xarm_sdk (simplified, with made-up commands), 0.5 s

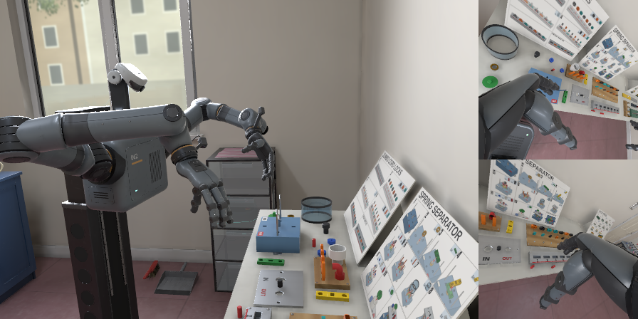R 499 -302 251, -1 0 -100, 90 -44 -1, 96, tips 17 -13 122, 29 106 123, 6 107 125, -18 107 121. L 478 146 275, -4 -94 -33, -68 -22 70, 96, tips 17 13 122, 29 -106 123, 6 -107 125, -18 -107 121. Base. Camera 885 -1090 573, -35 91 -22, 94 35 -5
right.set_servo_cartesian([499.3, -301.7, 251.4, -179.5, 0.4, 63.8])
right.set_gripper_position(850)
right.move_thumb(16.9, -12.7, 121.9)
right.move_index(29.1, 106.0, 123.5)
right.move_middle(5.6, 107.1, 124.6)
right.move_ring(-18.0, 106.9, 121.0)
left.set_servo_cartesian([478.1, 145.8, 275.3, 115.2, -39.2, -19.0])
left.set_gripper_position(850)
left.move_thumb(17.0, 12.7, 121.9)
left.move_index(29.1, -106.0, 123.5)
left.move_middle(5.6, -106.9, 124.6)
left.move_ring(-18.0, -107.0, 121.0)
base.move(0.0, 0.0, 0.0)

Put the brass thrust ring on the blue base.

right.set_servo_cartesian([499.4, -301.5, 251.4, -179.5, 0.4, 63.8])
right.move_thumb(16.8, -12.7, 121.9)
right.move_index(29.1, 105.9, 123.5)
right.move_middle(5.6, 107.0, 124.6)
right.move_ring(-18.0, 106.8, 121.1)
left.set_servo_cartesian([464.5, 183.9, 233.4, 154.8, -24.9, -58.6])
